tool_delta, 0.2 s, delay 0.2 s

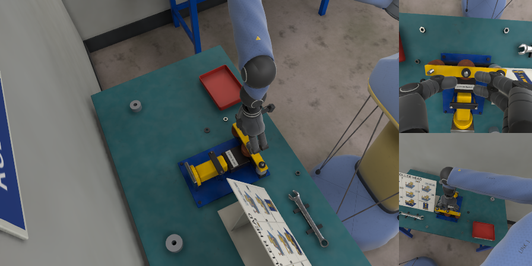R 89 1036 575, 0 100 0, 40 0 -92, 32, tips 0 -28 159, 15 27 160, -15 27 160. Base. Camera 1182, -7 86 51, 100 8 0

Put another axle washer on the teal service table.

R501500515500500499490t500505500i500496500m500496500 B500500500
